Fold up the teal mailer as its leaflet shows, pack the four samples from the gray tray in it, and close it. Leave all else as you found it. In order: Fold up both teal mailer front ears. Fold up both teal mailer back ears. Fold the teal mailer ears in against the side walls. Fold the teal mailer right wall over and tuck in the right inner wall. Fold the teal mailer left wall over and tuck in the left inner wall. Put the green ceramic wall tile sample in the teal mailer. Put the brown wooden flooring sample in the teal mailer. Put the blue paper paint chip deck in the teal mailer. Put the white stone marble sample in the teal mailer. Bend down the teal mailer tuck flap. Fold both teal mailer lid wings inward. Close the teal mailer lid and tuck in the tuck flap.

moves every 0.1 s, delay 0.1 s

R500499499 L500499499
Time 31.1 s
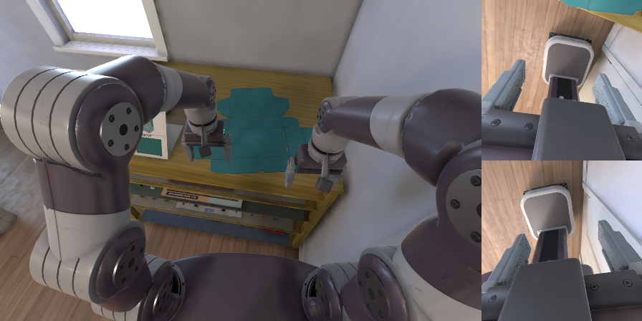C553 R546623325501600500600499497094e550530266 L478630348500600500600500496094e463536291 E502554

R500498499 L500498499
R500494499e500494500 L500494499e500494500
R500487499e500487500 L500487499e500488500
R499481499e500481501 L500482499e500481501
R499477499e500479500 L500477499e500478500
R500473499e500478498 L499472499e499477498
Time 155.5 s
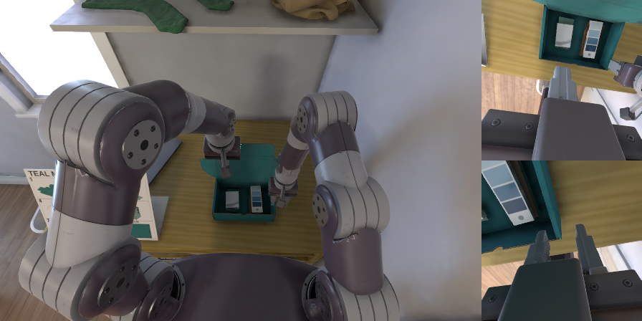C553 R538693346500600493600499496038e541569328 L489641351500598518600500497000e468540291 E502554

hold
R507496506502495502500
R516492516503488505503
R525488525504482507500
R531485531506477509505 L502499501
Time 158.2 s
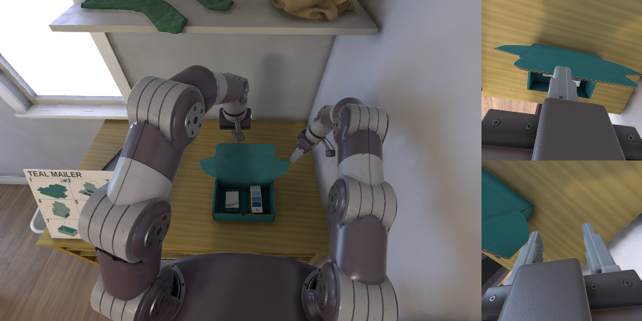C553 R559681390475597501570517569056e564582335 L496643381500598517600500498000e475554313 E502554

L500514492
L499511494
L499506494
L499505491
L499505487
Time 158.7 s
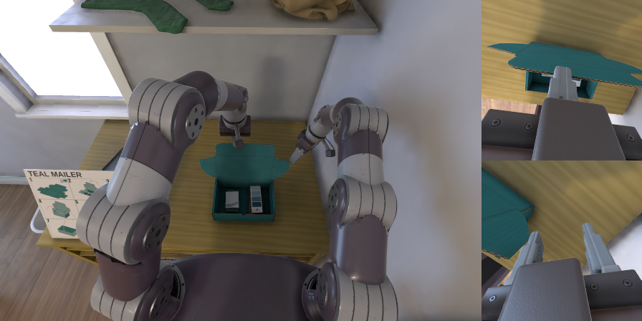C553 R560681390475597501570517569056e564582335 L497648379501598518600499497000e475554313 E502554

L498506483
L498507481
L498508479
L498510479
R499499500 L498512479
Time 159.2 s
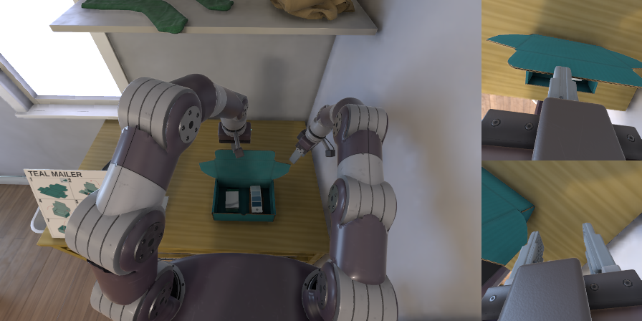C553 R560681390475597501570517569056e564583336 L496649371501598519600499497000e474550308 E502554

L498515480
L498519480
L498525481
L498530483
L498532487
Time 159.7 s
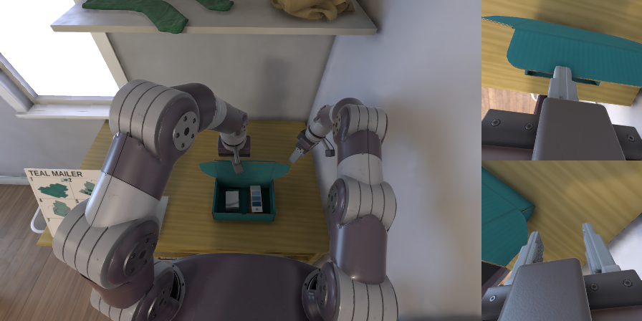C553 R559681390475597501570517569056e563583336 L496655361501598518600499497000e475550305 E502554

L498534491
L498535500500500501500
L499533509
L499527517
L499519518
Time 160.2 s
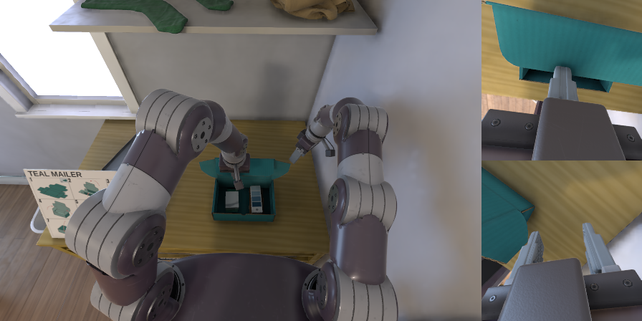C553 R559681390475597501570517569056e563582335 L496671360501599517600500497000e478558311 E502554

L497503504499500500500
L493487486
L487477474498502499500
L479475471497505499510
L465482485497512497506
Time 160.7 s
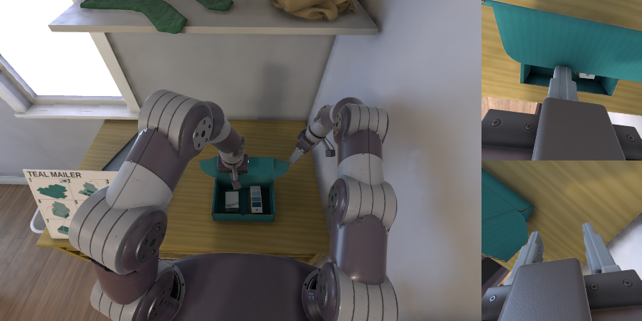C553 R559681390475597501570517569056e563582335 L494670358501599516600499496000e476557310 E502554

L452491500498519495514
L446496510498522494500
L446497513498523494522
L452498520498522495500
L460500528499520496510
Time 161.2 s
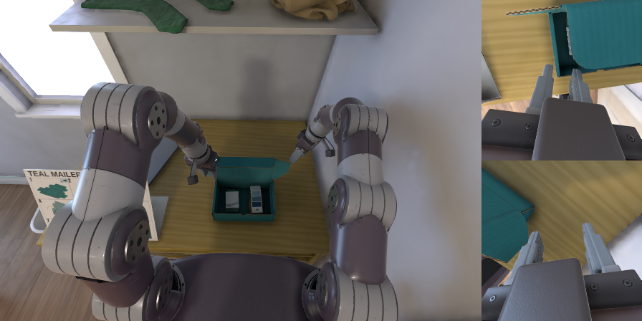C553 R560681390475597501570517569056e564582335 L471665358514599509593490466025e460553310 E502554

L469502539500518497500
L475504547501517498509
L478505551501517498500
L480507549501516498508
R497499498 L488517537501512499500
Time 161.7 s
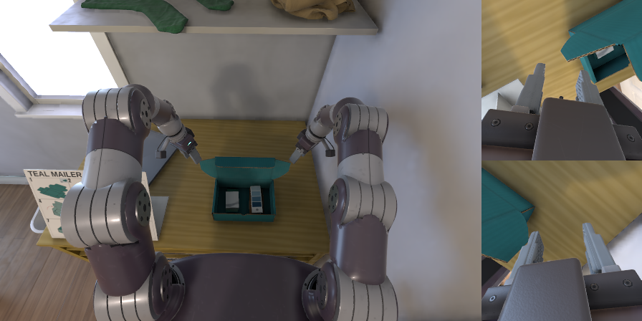C553 R560681390475597501570517569056e564582335 L455667378523597502576483437044e449566324 E502554

R494499497499500499500 L497527523501508499504
R493499496 L504531510
R493499496 L507527502
L506516499
L503505499
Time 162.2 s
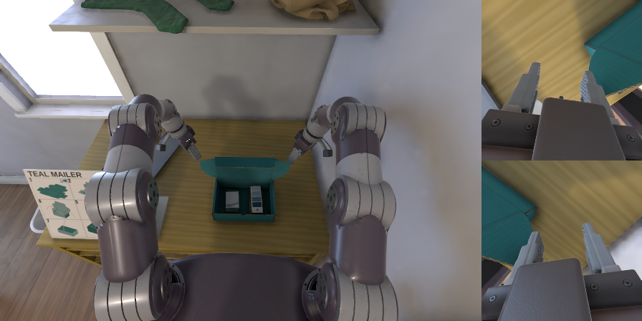C553 R557681389476597500570517569056e562581334 L453680389525597498567482428056e447583334 E502554

hold
R500499499
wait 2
R500499498
R501498498
R501498498 L501499498
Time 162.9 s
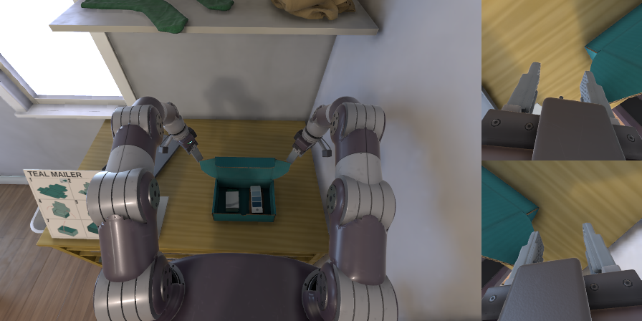C553 R557681389476597500570517569056e562581335 L454681390525597499567482428056e447584335 E502554

hold
hold
hold
R499500489500501500500 L499499489
R499500479500502500500 L499499479500499501500
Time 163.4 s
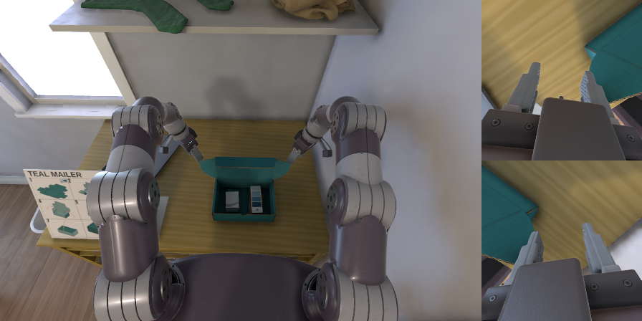C553 R557681388476597500570517569056e562581334 L454681389525597499567482428056e447583334 E502554

R499499473500505500500 L498498472499495501500
R499499470498508500500 L499498470498492500500
R496500470497512500500 L502499470497488500500
R491500472496514501500 L507500472496486500500
R485500477 L515500477497491499500
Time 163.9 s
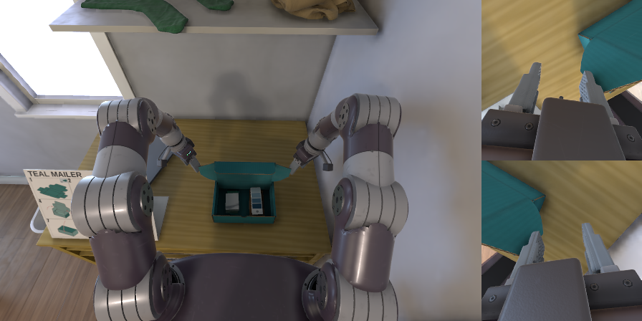C553 R556681375477597501579518558053e562572330 L454681375523597500576482438054e447575329 E502554

R480500483499501503500 L520500482499499497500
R481502492503490505500 L519502491503511494500
R483503499507480508500 L517503497506520491500
R484502504510474511500 L517502503509526489500
R483501505512471512500 L518502504511529487500
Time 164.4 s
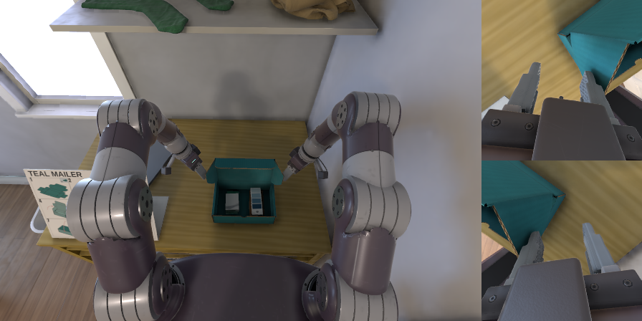C553 R547682370468595502568522570055e560570329 L462682370532595500565478427056e449573326 E502554

R482501506513471513503 L519501505513529486500
R482500507514472512500 L519500505514528486503
R480499507516472512500 L520498506515528487503
R479499507517475511500 L521498506515525488500
R480499508514481510500 L521499506513519489500
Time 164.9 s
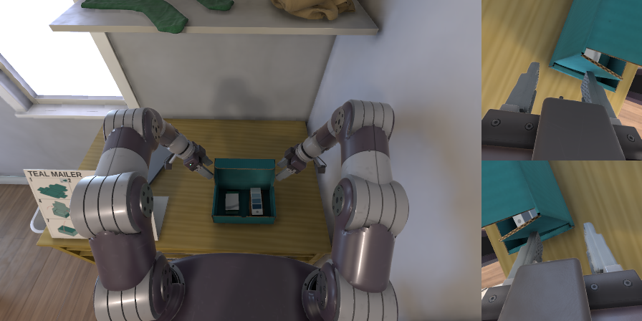C553 R537682374445584501515508599058e562578332 L473682374555584499510492401059e448582329 E502554

R481500508510487508492 L519500506509513491491
R487499506505494505500 L514499504505507495500
R493499503502498502475 L507499503502502498475
L503499501
R499499500
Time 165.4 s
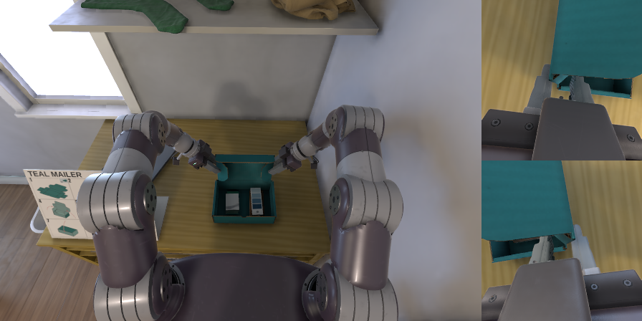C553 R531682376439579501501500600027e561582333 L479682376561579498497500400026e449585330 E502554

R499499500500501500497 L501499500500499500497
hold
L500499499
R500499498500500500490 L500499499501500500490
R500499499500500500490
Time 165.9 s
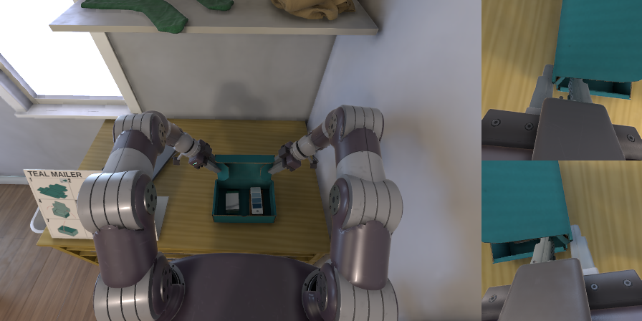C553 R531682376438579501502500600017e561582333 L479682376561579498497500400015e449585330 E502554

R500499499500501500494 L500499500500499500496
hold
R500500499500500500494 L500499500500500500494
R500500499501500500494 L500499499501500500494
hold
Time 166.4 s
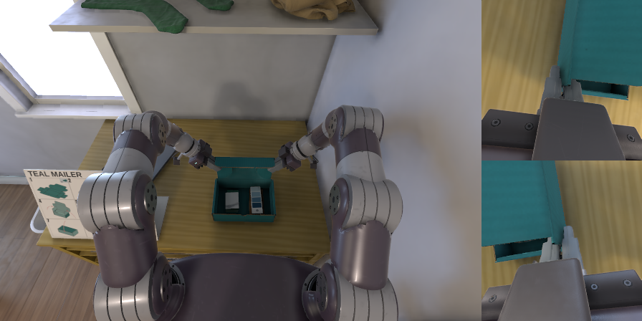C553 R531682376438579501502500600008e561582333 L479682376562579498497500400007e449585331 E502554

hold
hold
hold
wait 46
R500500500500501500516 L500499500500500500516
hold
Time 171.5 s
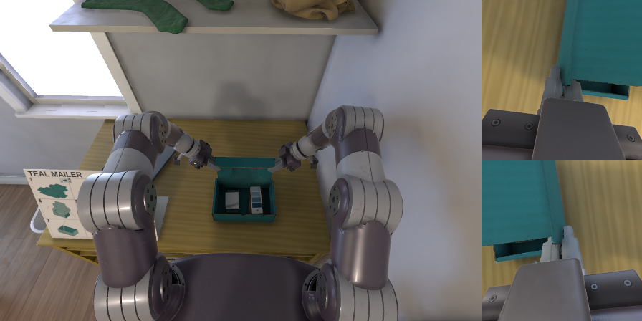C553 R531682377438579501502500600023e561582334 L479682376561579498497500400021e449585331 E502554

hold
R500499499
R500499499501500500522 L500500498500499500522
hold
L500499499
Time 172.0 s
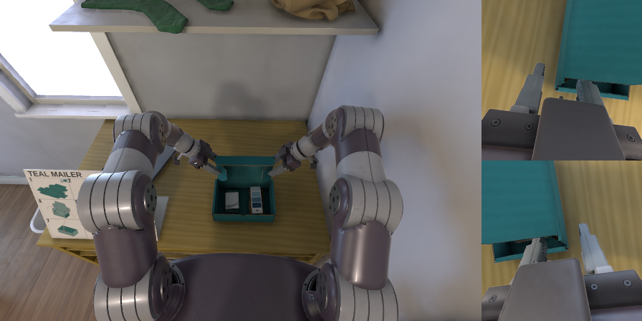C553 R531682377438579502502500600046e561582333 L479682376561579499498500400046e449585330 E502554

hold
R504495499500500498500 L495495499500500502500
R513488498500500496500 L487488498501500504500
R522479498499501493503 L478479498500499507503
R528473498498503490500 L472472498499498510500
